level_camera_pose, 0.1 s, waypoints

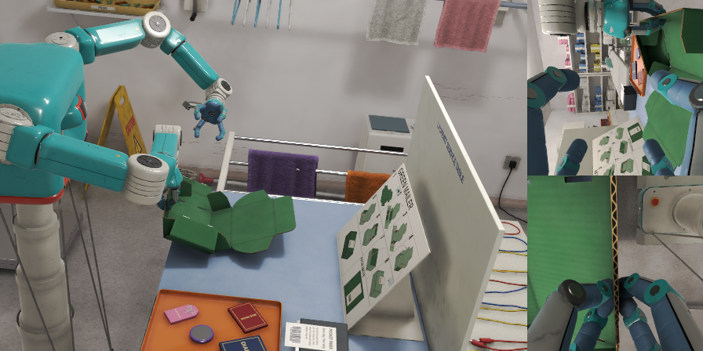R -188 993 1551, 1 100 0, -71 1 70, 1, tips 0 -6 122, 8 0 122, 0 8 123, -7 0 122. L -95 856 1797, -8 15 -98, -71 69 17, 78, tips 0 46 123, 46 0 123, 0 -46 124, -45 0 123. Base. Camera 1087, 4 49 87, 100 -9 0
R453748638501600500429501570001t500500500i500500500m500500500r500500500 L476714699492515402429569517078t500500500i500500500m500500500r500500500 B500500500

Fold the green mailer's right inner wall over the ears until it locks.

R452753636500600499428501569000t500524481i467500470m500466470r532500470 L478718694490516402429569518079t500501500r499500500
